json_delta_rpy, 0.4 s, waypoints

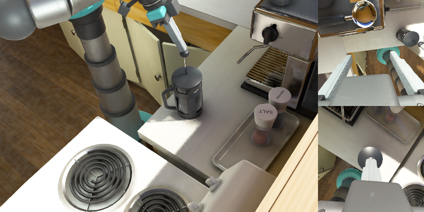R 407 11 261, 29 17 -94, 51 -86 0, 0. L 460 232 430, 0 0 -100, 0 -100 0, 80. Camera 848 -451 815, -50 39 -77, 73 67 -13

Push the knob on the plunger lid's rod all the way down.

{"right": {"position": {"x": -0.4, "y": 0.2, "z": -47.1}}, "left": {"position": {"x": 0.2, "y": -0.1, "z": 0.1}}}
